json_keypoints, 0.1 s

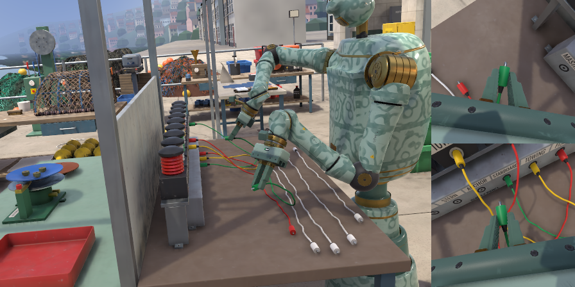R 492 -261 177, 57 -13 -81, -22 -98 0, 16. L 458 243 145, 46 34 -82, 60 -80 1, 16. Base. Camera 616 1429 593, -3 -97 -25, -100 5 -7
{"right": {"points": [423.9, -245.8, 274.3, 496.0, -243.7, 176.7, 488.1, -278.6, 176.6]}, "left": {"points": [402.2, 202.5, 243.5, 468.5, 228.4, 145.3, 446.6, 257.4, 144.8]}, "base": [0.0, 0.0, 0.000]}

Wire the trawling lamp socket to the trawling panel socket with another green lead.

{"right": {"points": [440.1, -203.2, 282.3, 510.0, -203.1, 184.3, 506.9, -222.9, 184.2]}, "left": {"points": [413.8, 160.6, 252.1, 479.7, 182.5, 153.7, 470.4, 200.2, 153.5]}, "base": [0.0, 0.1, 0.000]}
